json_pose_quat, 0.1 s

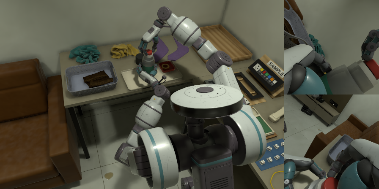R 855 -23 1034, -1 0 -100, -24 97 0, 37, tips 22 28 153, 30 84 154, 6 86 154. L 845 -18 918, 92 -40 0, -40 -92 -2, 78, tips 26 -10 154, 31 -108 155, 6 -108 154. Base. Camera -271 370 1890, 65 -20 -73, -28 -96 2
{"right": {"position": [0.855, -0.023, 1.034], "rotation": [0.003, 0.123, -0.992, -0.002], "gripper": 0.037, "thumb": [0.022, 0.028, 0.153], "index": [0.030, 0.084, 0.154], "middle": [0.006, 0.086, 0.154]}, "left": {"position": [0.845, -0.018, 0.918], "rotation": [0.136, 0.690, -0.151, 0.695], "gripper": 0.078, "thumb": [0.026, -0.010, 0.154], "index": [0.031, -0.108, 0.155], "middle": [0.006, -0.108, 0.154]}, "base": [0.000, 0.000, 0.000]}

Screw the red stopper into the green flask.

{"right": {"position": [0.857, -0.023, 1.033], "rotation": [0.002, 0.095, -0.995, -0.002], "gripper": 0.021, "thumb": [0.025, 0.064, 0.141], "index": [0.029, 0.063, 0.147], "middle": [0.006, 0.074, 0.150]}, "left": {"position": [0.846, -0.019, 0.911], "rotation": [0.140, 0.694, -0.147, 0.691], "gripper": 0.063, "thumb": [0.026, -0.060, 0.143], "index": [0.029, -0.076, 0.151], "middle": [0.006, -0.090, 0.152]}}
